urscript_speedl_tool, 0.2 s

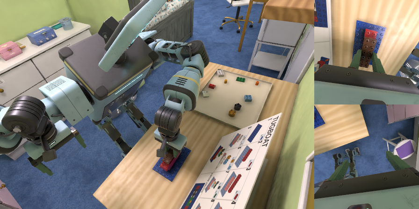R -346 494 277, 0 100 0, -66 0 -75, 110. L -13 648 362, -1 100 0, -81 0 58, 31. Base. Camera 718, -8 71 70, 99 11 0

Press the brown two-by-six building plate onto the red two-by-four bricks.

speedl(in_tool([0.000, 0.000, 0.000, 0.00, 0.00, 0.00]), a=5) # right
rq_move(0) # right
speedl(in_tool([0.002, 0.001, 0.004, 0.00, 0.00, -0.05]), a=5) # left
rq_move(255) # left
set_base([0.000, 0.000, 0.00])
